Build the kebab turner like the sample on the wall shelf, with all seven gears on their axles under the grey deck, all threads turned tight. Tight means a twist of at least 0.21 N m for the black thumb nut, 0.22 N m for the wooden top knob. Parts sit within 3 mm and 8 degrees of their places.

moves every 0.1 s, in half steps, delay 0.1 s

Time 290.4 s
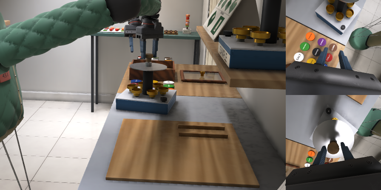C516 R509579696500600499430499429046e484516571 L496585763509588453402499481037e373570818

R498498498500392500500e514544510
R498498498502392500500
R498496498502392500500
R498498498500394500500
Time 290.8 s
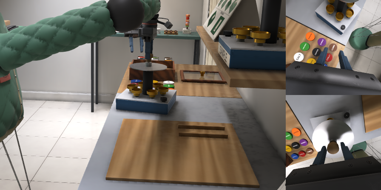C516 R509579695500600500500500400046e487524570 L496585763509588453402499481037e373570818

R498496500500392500500e510536514
R498498500500394500500
R496496497500420500500
R496498497500462500500
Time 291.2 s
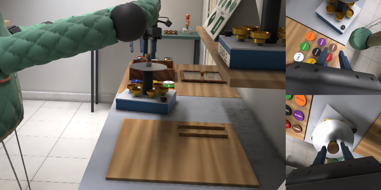C516 R509579696500600500569500428046e488530570 L496585763509588453402499481037e373570818

R498496498
hold
R498496498500500500477
hold
hold
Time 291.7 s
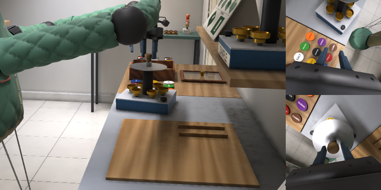C516 R509579696500600500576500435046e488530570 L496585763509588453402499481037e373570818

hold
hold
R498498498500528498500
R498498498500570498500
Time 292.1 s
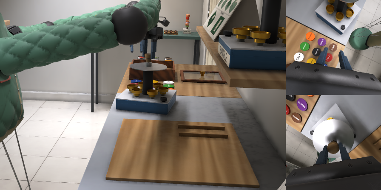C516 R509579696500600500575500433034e488530570 L496585763509588453402499481037e373570818

R498498498500598500500e493480515
R498498498500606500500
R499498496498606500500
R499498496498608500500e489472518
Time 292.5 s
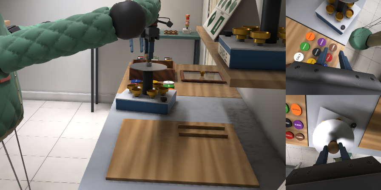C516 R509579696500600500515500401034e487524570 L496585763509588453402499481037e373570818

R499498496498610500500
R499498496498608500500
R499498496498608500500
R497498495498608500500e486468522
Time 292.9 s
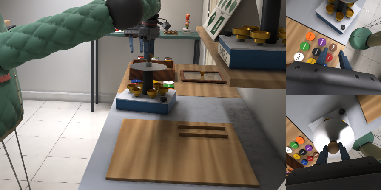C516 R509579696500600500441500419034e484517571 L496585763509588453402499481037e373570818

R497498495498606500500
R497498495498608500500
R497498495498610500500e481468527
R497498495498608502500
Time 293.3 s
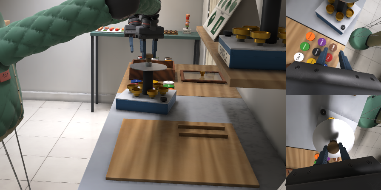C516 R509579696500600500401500484034e480508572 L496585763509588453402499481037e373570818

R497498495498608502500
R497498495498610502500e479464531
R495498495498608502500
R495498495498606502500
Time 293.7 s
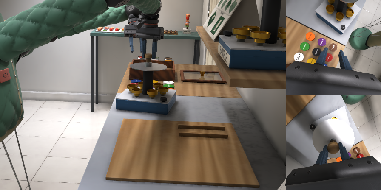C516 R509579696500600500419500558034e475499575 L496585763509588453402499481037e373570818

R495498495498606502500
R495498495500608502500e472464538
R495498495500608502500
R494498497498606500500
